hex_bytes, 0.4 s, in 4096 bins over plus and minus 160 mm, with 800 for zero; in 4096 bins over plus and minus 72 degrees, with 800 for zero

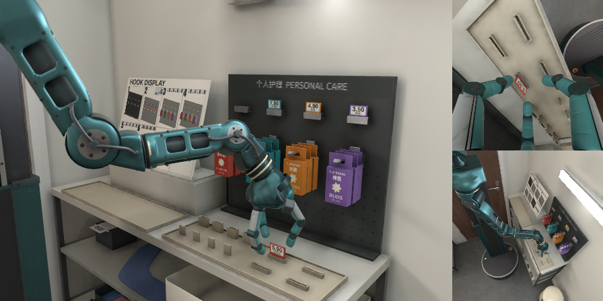R 100 364 763, 9 99 9, -97 6 23, 58, tips 0 -37 153, 32 19 153, -32 19 153. Base. Camera 427, 0 21 98, 100 0 0

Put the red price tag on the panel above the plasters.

7EE8028FB7F98017F49C6800800800800800800800800800800800800
